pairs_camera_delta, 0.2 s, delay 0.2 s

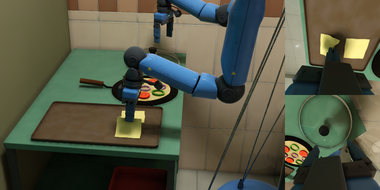R 99 -274 1942, 0 89 46, 59 -37 72, 94. L -45 78 1435, -9 90 43, 17 -41 89, 4. Base. Camera 786, 0 -89 -46

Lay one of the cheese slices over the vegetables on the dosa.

R: position x=+0 y=+0 z=+0 | L: position x=+16 y=-74 z=+12 rotation rx=+2.4 ry=-1.3 rz=+3.5 grip=+2 | base forward=+0 left=+0 turn_left=+0.0
